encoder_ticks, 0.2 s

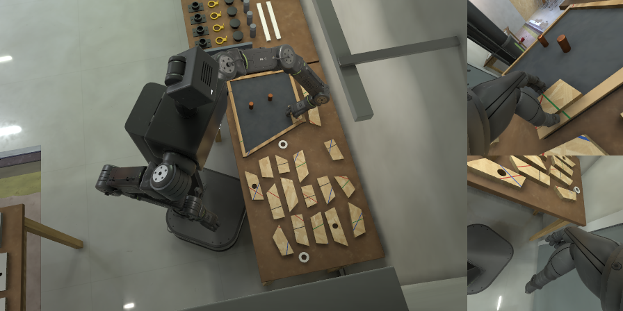R joints -60 4 -2 136 -1 -58 5, 130 -197 92, -32 0 -95, 95 0 -32, 81, tips 13 -10 103, 18 89 104, 3 90 105, -11 90 102, -24 88 86. L joints 49 50 -97 49 110 -75 -159, 346 431 29, 2 5 -100, 87 49 4, 48, tips 14 -9 105, 20 -69 105, 5 -69 105, -9 -36 47, -18 -35 43. Torso joints 929. Base. Camera 391 -473 1645, -15 35 -93, 94 33 -3
1367,2094,2026,3593,2032,1391,2107,81,13,-10,103,18,89,104,3,90,105,-11,90,102,-24,88,86,2601,2614,939,2610,3300,1189,241,48,14,-9,105,20,-69,105,5,-69,105,-9,-36,47,-18,-35,43,929,0,0,2048

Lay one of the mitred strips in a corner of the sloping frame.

1367,2094,2025,3593,2032,1391,2107,81,13,-10,103,18,89,104,3,90,105,-11,90,102,-24,88,86,2601,2611,940,2603,3301,1188,238,52,14,-5,105,20,-72,105,5,-72,105,-9,-35,47,-18,-35,43,929,0,0,2048
